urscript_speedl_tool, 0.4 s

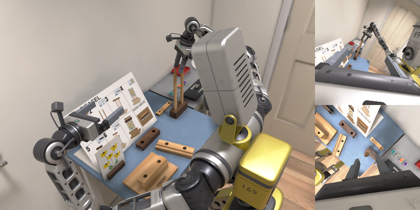R 67 620 1024, -29 95 -9, -32 0 95, 46. L -187 481 577, 52 7 85, 85 -18 -50, 110. Base. Camera 1722, -3 64 77, 100 5 0

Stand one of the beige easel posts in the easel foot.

speedl(in_tool([0.003, 0.002, 0.139, 0.01, 0.00, -0.02]), a=5) # right
rq_move(148) # right
speedl(in_tool([0.000, 0.000, 0.000, 0.00, 0.00, 0.00]), a=5) # left
rq_move(0) # left
set_base([0.000, 0.000, 0.000])
